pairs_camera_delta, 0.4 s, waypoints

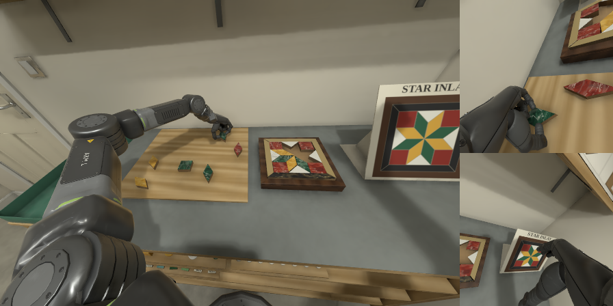R 413 -161 230, 8 75 66, 58 -57 58, 96, tips 15 -12 123, 21 106 124, 4 106 125, -13 107 122, -28 104 102. L -33 -79 743, 8 75 66, -78 45 -43, 18, tips 17 -23 107, 17 -68 108, 7 -43 70, -10 -40 62, -21 -39 56. Base. Head 36 35. Camera 1293, -8 -75 -66

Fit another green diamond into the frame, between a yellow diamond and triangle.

R: position x=+0 y=+0 z=+0 | L: position x=+62 y=-10 z=-48 grip=-15 thumb thumb_x=+0 thumb_y=-11 thumb_z=-3 index index_x=+2 index_y=+12 index_z=-4 middle middle_x=+0 middle_y=+0 middle_z=-4 ring ring_x=+0 ring_y=+0 ring_z=-3 little little_x=+0 little_y=+0 little_z=-2 | base forward=+0 left=+0 turn_left=+0.0
